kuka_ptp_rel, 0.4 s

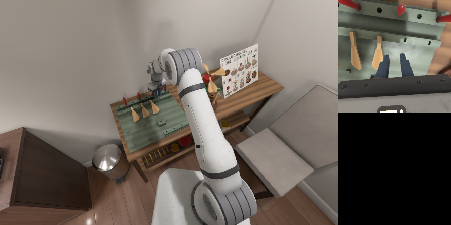R joints -28 53 76 2 49 -20, 647 318 112, 4 4 -100, 73 -68 0, 22. Torso joints 532. Camera -2 159 776, 61 7 -79, 12 -99 0

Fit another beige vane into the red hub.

PTP_REL {A1 -3.66, A2 3.90, A3 -2.33, A4 -1.64, A5 -1.66, A6 14.83}
